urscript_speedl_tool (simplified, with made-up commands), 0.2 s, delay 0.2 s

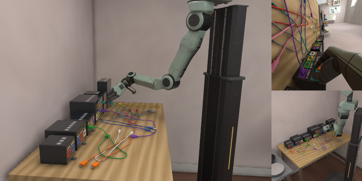R -194 413 1593, -77 64 0, -6 -7 -100, 5, tips 18 40 148, 21 73 150, 9 54 75, -13 52 67. Base. Camera 525, 0 20 98, 100 -1 0

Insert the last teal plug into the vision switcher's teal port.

speedl(in_tool([-0.003, -0.004, 0.003, 0.00, 0.00, 0.00]), a=5)
rq_move(255)
set_thumb([0.000, 0.000, 0.000])
set_index([0.000, 0.000, 0.000])
set_middle([0.000, 0.000, 0.000])
set_ring([0.000, 0.000, 0.000])
set_base([0.000, 0.000, 0.00])
